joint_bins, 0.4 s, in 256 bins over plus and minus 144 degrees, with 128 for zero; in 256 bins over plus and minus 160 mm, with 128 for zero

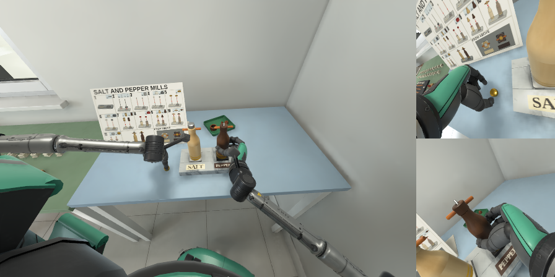R joints 34 18 -69 103 -33 -54 146, 500 123 114, 50 79 -35, 85 -52 5, 46, tips 15 14 124, 20 76 125, 5 76 125, -13 73 122, -28 90 109. L joints 84 82 -109 133 33 -85 117, 365 344 50, -1 -1 -100, -59 -81 1, 23, tips 14 -20 125, 15 -73 125, 6 -44 74, -10 -41 65, -22 -39 60. Torso joints 292. Base. Head 21 40. Camera 112 31 530, 66 28 -70, 36 -93 -3

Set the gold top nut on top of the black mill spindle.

128 128 128 128 128 128 128 84 128 128 128 128 128 128 128 128 128 128 128 128 128 128 128 132 127 123 127 128 129 129 53 128 126 128 128 130 128 128 128 128 128 128 128 128 128 128 127 128 128 128 128 128
